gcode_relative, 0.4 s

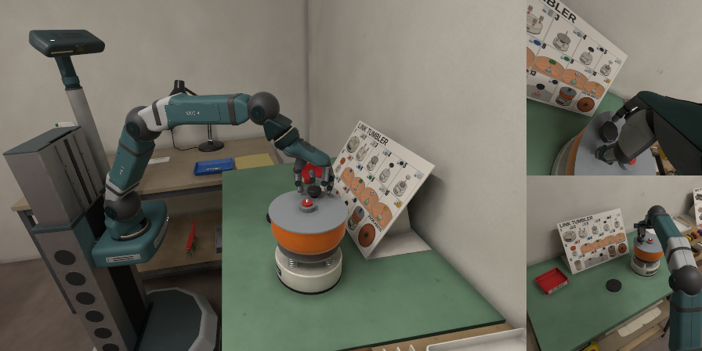R 665 -249 217, 0 0 -100, 91 -40 0, 34, tips 15 13 125, 15 81 126, 7 43 69. Camera 519 -873 575, 3 90 -44, 99 -7 -8

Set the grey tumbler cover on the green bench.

G91 G1 X-17.9 Y-35.1 Z-5.3 A0.0 B0.0 C-3.5 S34.8
M100 (index) -0.1 -1.1 -0.9
M100 (middle) 0.0 -0.1 1.7
